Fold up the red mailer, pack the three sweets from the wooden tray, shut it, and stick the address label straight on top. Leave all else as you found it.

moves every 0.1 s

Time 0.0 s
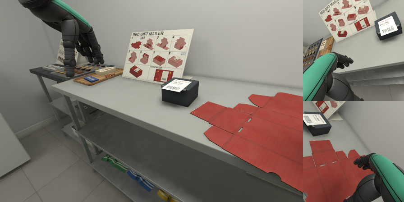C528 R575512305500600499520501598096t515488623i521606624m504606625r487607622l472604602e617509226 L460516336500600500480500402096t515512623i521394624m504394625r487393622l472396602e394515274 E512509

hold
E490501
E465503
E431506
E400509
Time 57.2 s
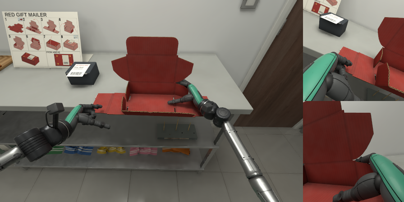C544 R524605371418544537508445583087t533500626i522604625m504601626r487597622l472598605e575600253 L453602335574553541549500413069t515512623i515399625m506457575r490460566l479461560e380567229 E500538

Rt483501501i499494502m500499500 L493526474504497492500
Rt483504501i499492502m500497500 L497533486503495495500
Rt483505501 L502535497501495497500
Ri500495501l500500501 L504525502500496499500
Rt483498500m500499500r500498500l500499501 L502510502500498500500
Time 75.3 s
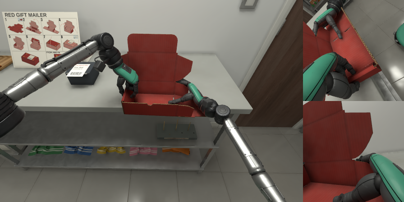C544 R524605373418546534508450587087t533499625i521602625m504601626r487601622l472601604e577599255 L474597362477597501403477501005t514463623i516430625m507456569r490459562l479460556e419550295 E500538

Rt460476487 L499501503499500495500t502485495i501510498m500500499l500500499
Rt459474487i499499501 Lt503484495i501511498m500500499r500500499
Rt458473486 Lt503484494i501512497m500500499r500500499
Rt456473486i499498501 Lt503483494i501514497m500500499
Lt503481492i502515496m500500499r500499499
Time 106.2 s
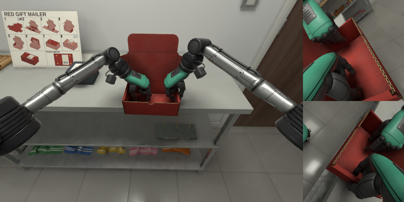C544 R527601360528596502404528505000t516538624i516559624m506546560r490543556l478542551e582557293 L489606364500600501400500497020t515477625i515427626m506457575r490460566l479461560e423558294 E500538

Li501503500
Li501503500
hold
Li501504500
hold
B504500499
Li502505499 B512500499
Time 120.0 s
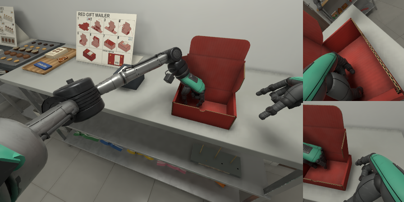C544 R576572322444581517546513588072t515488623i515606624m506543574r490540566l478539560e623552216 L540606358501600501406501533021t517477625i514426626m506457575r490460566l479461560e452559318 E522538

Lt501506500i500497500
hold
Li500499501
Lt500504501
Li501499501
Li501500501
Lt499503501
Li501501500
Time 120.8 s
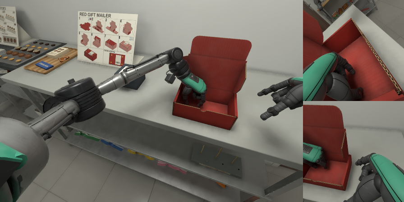C544 R577572322444581517546513588072t515488623i515606624m506543574r490540566l478539560e622552215 L541606358501600501406501533021t516478625i514427626m506457574r490460566l479461560e452559318 E522538

Lt499502500i501501500
Li502502500
Lt498501500
Li502503500
Lt498500501i502504500
Lt497500501
Lt497499501i502505500
Lt497499500
Li501506500
Lt497498499i501506499
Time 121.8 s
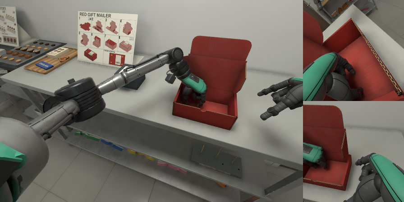C544 R577572322444581517546513588072t515488623i515606624m506543574r490540566l478539560e622552215 L541606358501600501406501533021t516479625i515428626m506457575r490460566l479461560e452559318 E522538

Li501506499
Li501507499
Lt497497500
Lt497496500
Li502508499
Lt497495500
hold
Lt496495500i501508499
Lt497495499i501507499
Lt497495499i501507499
Lt497495499
Lt497494499
hold
Li501506499
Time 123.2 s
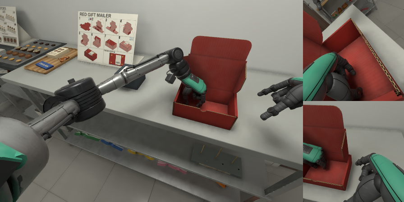C544 R577572322444581517546513588072t515488623i515606624m506543574r490540566l478539560e623552215 L540606358500600501406500533019t515477625i515431625m506457575r490460566l479461560e453559318 E522538

Lt497493499
hold
hold
Li500505499
Lt497492498
hold
hold
Lt499493499i501505500
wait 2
Lt500495500i501504500
hold
Lt501497500
Li500503500
Lt501498500
Lt501499500
hold
Lt502500500
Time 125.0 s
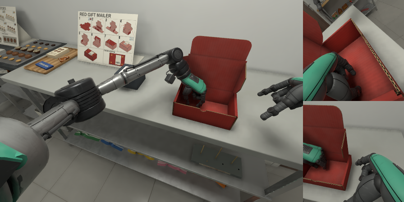C544 R577572322444581517546513588072t515488623i515606624m506543574r490540566l478539560e622552215 L541606358501600501406501533015t514474624i515431625m506457575r490460566l479461560e452559318 E522538

Li500502500
hold
Lt503500501
Lt503501501i500501500
hold
Lt503502501i499501500
Li499500500
Lt504503501
hold
hold
Lt505504501
Lt505505501i499499501
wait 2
Lt506505501i499498500
Li499497500
Lt506506501
Li499497501
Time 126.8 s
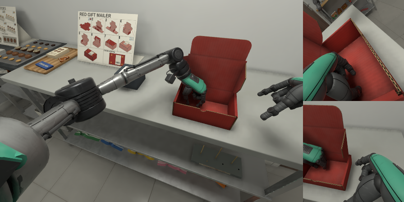C544 R577572322444581517546513588072t515488623i515606624m506543574r490540566l478539560e622552215 L541606358501600501406501534016t515475624i515432625m506457575r490460566l479461560e453559318 E522538

Lt506507501
Li499496501
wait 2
Lt506507502
Li498495501
hold
Li498495501
Lt505508501
Li499495501
Rt500507502i500492502 L496515500t505511501i499492500
Rt500513502i500487502 L495503499499499504500t505517501i499485500
Rt500515501i500484501 L494488497499499505500t505525500i499478500
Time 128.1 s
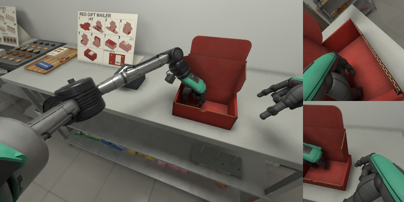C544 R577573322444581517546514588061t515494625i515598626m506543574r490540566l478539560e622552215 L540606357499600501406499533024t518481625i514427625m506457575r490460566l479461560e452559318 E522538

Rt500511500i500488500 L494473495500498505500t501523498i500472498
Rt500508499i500489499 L491461495500497505500t496513499i501483499
Rt500510500i500488500 L485456496498493506500t495509500i501490500
R498501500500499499500t500512500i500494500 L480456499496489506500t496510499i501493500e484478505
R492502504499497493500t500510500i500495500 L477466502494486504500t499509498i501495499
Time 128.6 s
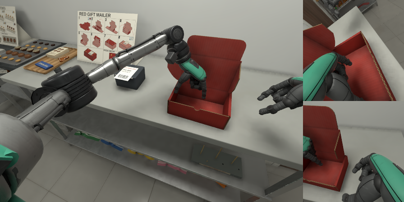C544 R576573322444581517546513588033t515513625i515578625m506543574r490540566l478539560e622552215 L533587355490599498403491524066t515508624i515397624m506457575r490460566l479461560e446551320 E522538

R485502509499494487500t500502500i500496500 L477478504492485503500t500505499
R482502511499492484500t500511498i501484497m500500498r500501498l501501498 L478489506490484501500
R481502511499492483500t500502500i500499500m499500500r500501500l501500500 L478494507490484500500
R481502510499492483500t500508499i500494499m500500499r500500499l500500499 L479496507490483500500
R481502510499491483500t500496500i499507501m500500501r500500501l500500501 L480496506490483500500
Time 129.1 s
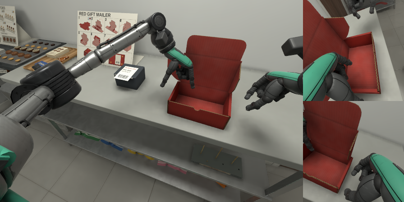C544 R569574326466594509536504593020t515522624i516570625m506543574r490541565l479539559e619554229 L522580357491597479401490497071t515513623i515397625m506457575r490460566l479461560e437549319 E522538

R481503512499491484500 L480496507490484500500
R480505516498491485500t500496501r500500501 L480496507490484500500
R478507520498490485500 L480496507489484500500
R477509524498489486500 L481495507490483500500
R480514526498490488500 L481495507490483500500
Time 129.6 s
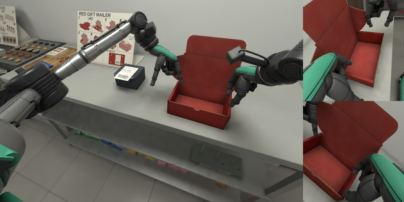C544 R559577335491600502519500598026t515519625i515575625m506543574r490540566l479539560e611554247 L512578360501592460406488469071t515513623i515397625m506457575r490460566l479461560e429549317 E522538

R486521525498493491500 L481494507490484500500
R493531522499496495500e487505514 L482494507490484500500
R498538517 L483494507490484500500
R501539510 L483494507490484500500
R502538504 L483494507490483500500
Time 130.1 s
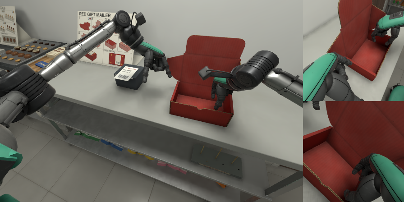C544 R555593345500600499511501599025t515519625i515575625m506543574r490540566l479539560e604557254 L503575363515583446418480446071t515513623i515397625m506457575r490460566l479461560e421549315 E522538

R501533501 L483493508490483500500
R500528499 L483493508490484500500e487495495
R500520500 L484494508490484500500e488494496
R501515500 L485494509490484499500
R500512500 L491495509490483498500
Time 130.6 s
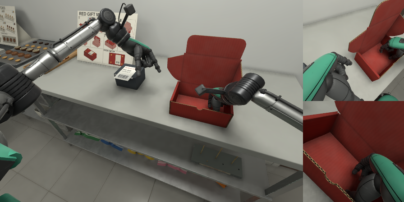C544 R555606345500600500512500599025t515519625i515575625m506543574r490540566l479539560e603563252 L495571368533572439437469429071t515513623i515397625m506457575r490460566l479461560e415547312 E522538

R500510499 L498498509491483497500
R500510499 L507502510492483496500
L515506511493483495500
L520507512493483495500
L520506512493483494500
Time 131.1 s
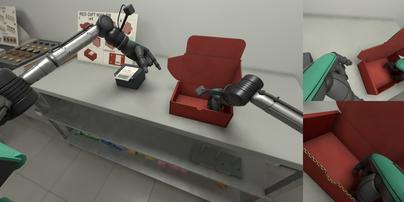C544 R555607346500600500512501599026t514519624i515575625m506543574r490540566l479539560e603563252 L500571373557560443458462418071t515513623i515397625m506457575r490460566l479461560e414549312 E522538

L519506511493483494500
Rt501500500 L517506511494484495500
L512504508496490497500
Ri500500501
Rt502500500
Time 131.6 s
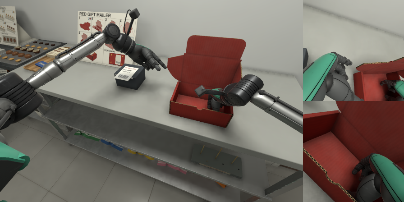C544 R555607346500600500512500599026t514518624i515575625m506543574r490540566l479539560e603563252 L507573377572551452473457414071t515513623i515397625m506457575r490460566l479461560e415551311 E522538

hold
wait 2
Ri500502500 L500500501
L500499500
hold
Rt502501501i500502500 L500500501
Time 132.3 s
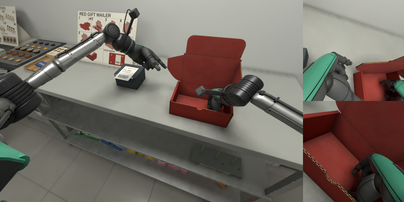C544 R555607346500600500512500599026t515518624i515575625m506543574r490540566l479539560e603563252 L507573377572551452473457414071t515513623i515397625m506457575r490460566l479461560e415551311 E522538

hold
Rt502501501
R501511499i499502500
R501514500
R501515500
R500515499t502501500i500500501
Ri500499500
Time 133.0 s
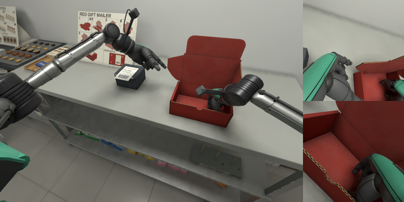C544 R556607346499600500511500599027t515518624i515576625m506543574r490540566l479539560e603563253 L507572377572551452473457414071t515513623i515397625m506457575r490460566l479461560e415551312 E522538

hold
Ri501499500
R501516499 L508502498500499500500
Rt501503500i501496500 L520503490501497500500
Rt501508499i501492499m500500497r500500497l500500498 L523504483501497501500
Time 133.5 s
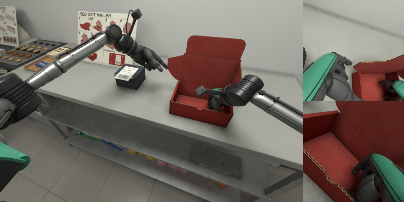C544 R556607346499600500512500599027t515517624i515576625m506543574r490540566l479539560e603563253 L511573375573551454475458413071t515513623i515397625m506457575r490460566l479461560e415552311 E522538

L513504480500498501500e490497495
Ri501492499m500500497r500500497l501500497 L502504479
Rm500500497r500500497 L497504478
Rt500507500i500498500m500500497r500500497l501501498 L499506477500500500500i500498499
Rt501505500i500499500m500500497l500500498 L504506477501499500500
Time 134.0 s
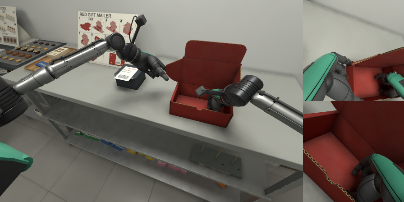C544 R556607346499600500512500599025t514518624i515572625m506543569r490540561l479540556e603563253 L513574364573552456477458412072t515513623i516394624m506457575r490460566l479461560e408551307 E522538

Rt501504500i500500501r500501499l500501499 L511507478502497500500i499499500
Ri500501500m500500501r500501500 L517506480505493499500
Rt501503500m500500502r500500501l500500501 L523505484508489499500i498500500
Ri500502500m500500503r500500502l500499502 L527504488509487499500i499503501
Rr500500502 L531503493509486499500
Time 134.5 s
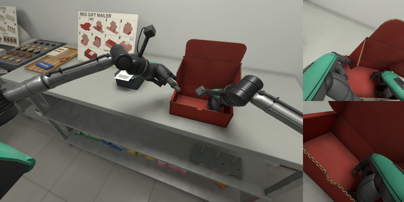C544 R556607347499600500512500599025t514518624i515572625m506543569r490541562l479540556e603563253 L522576354579555474490469405073t515513623i514392622m506457575r490460566l479461560e405551305 E522538

Rm500500502r500500502l500500502 L532502499508486499500i501504501
L531501505506487499500i501503501
L528501509504488499500
Rm500500501 L523501512503490500500i502499500e525508511
L518502513502492500500i502497499
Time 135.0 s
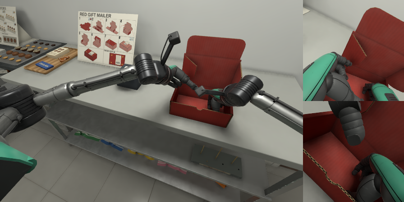C544 R556607347499600500512500599025t514518624i515572625m506543571r490541564l479540558e603563253 L535577356583556497511479403070t515513623i514399625m506457575r490460566l479461560e417558311 E522538

L514502515501494500500i502496499
L512502515500495500500i502495498
L509502512500496500500i502494498
hold
R501516499 L503501504i502493498
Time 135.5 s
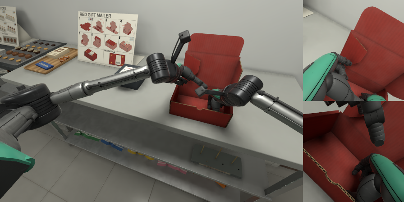C544 R556607347499600500512500599025t514518624i515572625m506543572r490541564l479540558e603563253 L540577361583556505519480404070t515512623i515398625m506457575r490460566l479461560e424559313 E522538

hold
L496500498499502500500i502493497
L486499489499505501500i502494498
L476498485499510502500
L470499488499514503500
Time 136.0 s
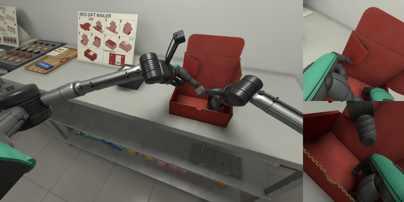C544 R555607347499600500512500599025t515518624i515572625m506543572r490541564l479540558e602563253 L535576357582557499513479403074t515513623i516391622m506457575r490460566l479461560e417558311 E522538

L468500496498516506500i500499500
L469501504498517508500i500501500
L470498510500517509500i499504501
L470495512503516510500e485481494
L471492512506514511500i499502501
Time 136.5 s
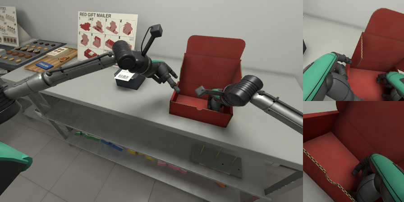C544 R556607347499600500512500599025t515518624i515572625m506543572r490541564l479540558e603563253 L518576357570568478489480403073t515513623i516393623m506457575r490460566l479461560e405549306 E522538

L472489511509511512500
L472488509510510512500
L472487508511510512500
L471488508511510512500
L471488508511510512500
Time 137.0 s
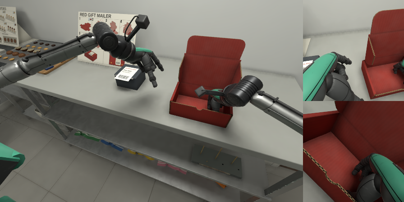C543 R556607347499600500512500599025t515518624i515572625m506543572r490541564l479540558e602563253 L502570361550584481473494404072t515513623i515394624m506457575r490460566l479461560e399543302 E522538

L467491508511509512500
L461496507509508513500
L454500507507507513500
L450502506507507514500
L448504506507507514500
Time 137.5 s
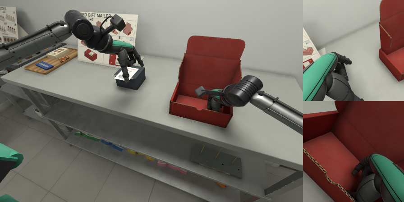C543 R556607347499600500512500599025t515518624i515572625m506543572r490541564l479540558e603563253 L479568363527596490460502408072t515513623i515394624m506457575r490460566l479461560e391538294 E522538

L448505505506507514500
L448505506506507515500
L449505506506506515500
L460504505505505511500
L480502503502503506500
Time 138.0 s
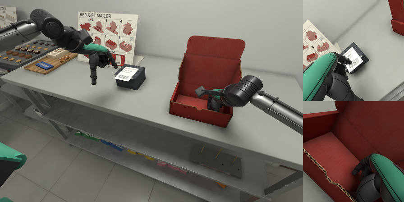C543 R556607347499600500512500599025t515518624i515572625m506543572r490541564l479540558e603563253 L452570365502600500450501414072t515513623i515394624m506457575r490460566l479461560e383532282 E522538

hold
hold
hold
hold
hold
L501502503
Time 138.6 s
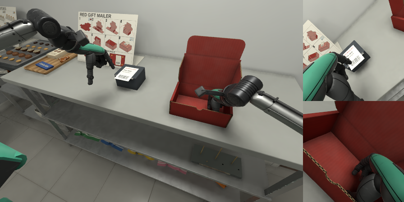C543 R556607347499600500512500599025t515518624i515572625m506543572r490541564l479540558e603563253 L451570365501600500449500414072t515513623i515394624m506457575r490460566l479461560e383532281 E522538

hold
L501502503
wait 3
Li501500500m500500504r500500501
Li503500500m499497520r500502512l500501504
Li504500500m498476541r498488540l500499525
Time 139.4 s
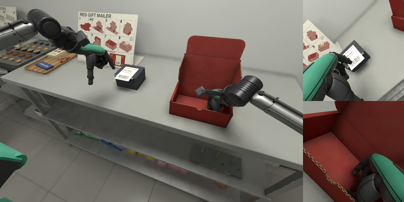C543 R556607347499600500512500599025t515518624i515572625m506543572r490541564l479540558e603563253 L451570366501600500449500414072t515513623i518394624m506456590r490462575l479462563e383532281 E522538

Li504500500m498445543r496454553l497476545
Lm499448526r497436538l492442538
Lm500465507r499449513l493439514
Lm500484500r501477500
Lr501491498l500486494
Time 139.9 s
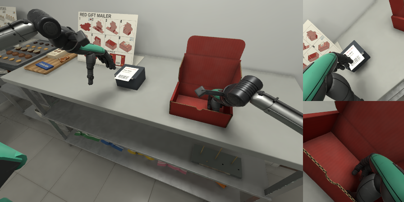C543 R556607347499600500512500599025t515518624i515572625m506543572r490541564l479540558e603563253 L451570366501600500449500414096t515512623i521394624m504395625r487396623l472399604e383532281 E522538

R500500502500500500500
R498495502500500499500t500500501i500504501 Ll500498499
R496488502501499499500t500493501i500508501m500500501r500500502l500499501
R494478500t500489500i500511500m500500502l500500501
R493468500l500500501
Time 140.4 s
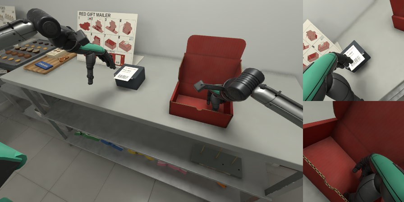C544 R554601346500600500511500599037t515511624i515583625m506543573r491541565l478539559e602562253 L451570365500600500449500414096t515513623i521394624m504394625r488393621l472396602e383532280 E522538

R493461498501503499500t500495500 L500500499
R495459494500507499500l501500501
R496460483499511500500e503484505
R498465473499513500500
R505473463501513500500
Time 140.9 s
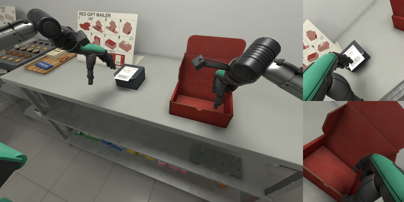C544 R552581338501600500527499596041t515508625i515585625m506543574r491541566l479539560e603555256 L451570365500600500449500414096t515513623i521394624m504394625r488393621l472396602e383532280 E522538

R513481458501511499500
R524487458502507499500
R533491460502503499500
R538493462503501499500e529492451
R539493462503501498500
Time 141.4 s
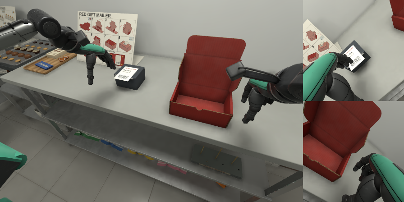C544 R566575318503600507535493593041t515508625i515585625m506543574r491541566l479539560e615553239 L451570365501600500449500414096t515513623i521394624m504394625r488393621l472396602e383532281 E522538

R539492462503501498500
R538493462503501498500
R538492463503501498500
R535493465503500499500
R523495477502500499500
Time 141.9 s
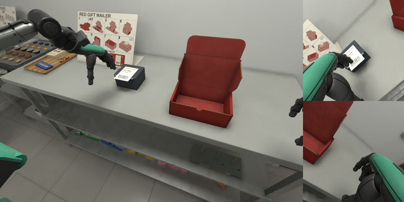C544 R586571300506599513536486592041t515508625i515585625m506543574r491541566l479539560e624543206 L451570365501600500449500414096t515513623i521394624m504394625r488393621l472396602e383532281 E522538

hold
hold
hold
hold
hold
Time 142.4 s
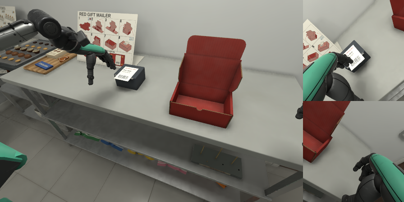C544 R586571299506599513536486592041t515508625i515585625m506543574r491541566l479539560e624541201 L451571365500600500449500414096t515513623i521394624m504394625r488393621l472396602e383532280 E522538

R500500498
R500499497
hold
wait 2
Ri500501500m500500501
Rt500496500i501506501m500501510r500499504l500499501
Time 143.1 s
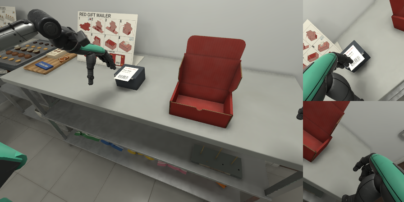C544 R586570299506599513536486592042t515508625i515586625m506543575r491541566l479539560e624540201 L451570365500600500449500414096t515513623i521394624m504394625r488393621l472396602e383532281 E522538

Rt500489500i503513500m499508529r499499521l502496510
Rt500483499i505513500m498535546r497523549l499506535
Rt500484498i505513498m499554537r496551550l495537546
Rm499547518r498562529l490565529
Rm499525503r500543506l492554506
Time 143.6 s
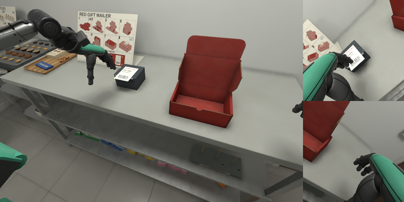C544 R586570299506599513536486592096t515488623i521605624m504597625r487595623l472588609e624540201 L451570365500600500449500414096t515513623i521394624m504394625r488393621l472396602e383532281 E522538

Rm500513500r501519498l499526494
Ri500501500r500507499l501509495
Rm500505500
hold
hold
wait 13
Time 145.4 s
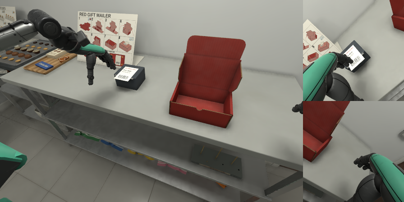C544 R586570299506599513536486592096t515488623i521606624m504606625r487607622l472603603e624540201 L451570365500600500449500414096t515513623i521394624m504394625r488393621l472396602e383532281 E522538

hold
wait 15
B500504500
B501512500
B501522500
B501531500
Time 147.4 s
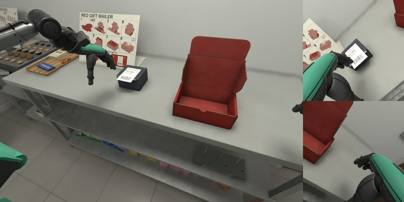C544 R586571299506599513536486592096t515488623i521606624m504606625r487607622l472603603e625540201 L451570366500600500449500414096t515513623i521394624m504394625r488393621l472396602e383532280 E522538

B501539500
B502546500
B503551500
B503556500
B503559500
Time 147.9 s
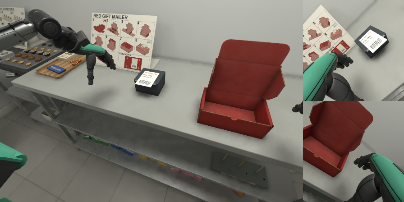C544 R586571299506599513536486592096t515488623i521606624m504606625r487607622l472603603e627540200 L451570365500600500449500414096t515513623i521394624m504394625r488393621l472396602e385532279 E522538

B502561500
B502561501
B502559501
B503555500
B503550500
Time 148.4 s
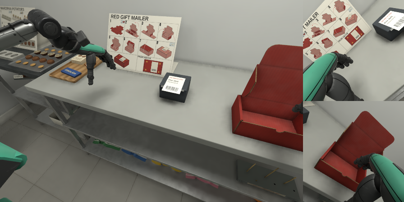C544 R587570299506599513536486592096t515488623i521606624m504606625r487607622l472603603e627540200 L451571365501600500449500414096t515513623i521394624m504394625r488393621l472396602e386532279 E522538

B502544500
B501536500
B501528500
B501519500
B501509500
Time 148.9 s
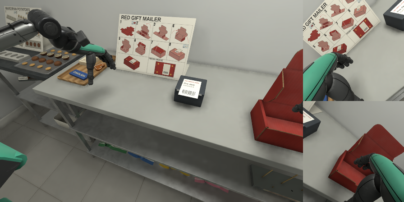C544 R587570299506599513536486592096t515488623i521606624m504606625r487607622l472603603e626540201 L451571365501600500449500414096t515513623i521394624m504394625r488393621l472396602e384532280 E522538

B502506500
R503501499500500501500 B505512500
B510522500
B515532500
B519542500
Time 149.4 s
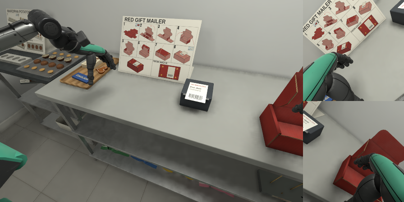C543 R586571299505599513536486592096t515488623i521606624m504606625r487607622l472603603e625541200 L451570366500600500449500414096t515513623i521394624m504394625r488393621l472396602e384532280 E522538

B522550500
B524555501
B526559500
B528562500
B529564500
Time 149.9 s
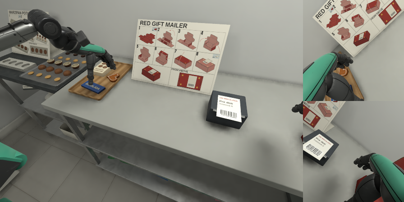C544 R586571299506599513536486592096t515488623i521606624m504606625r487607622l472603603e627541199 L451570366500600500449500414096t515513623i521394624m504394625r488393621l472396602e385532279 E522538

B528563501
B526560500
B524554500
B522548500
B518540500
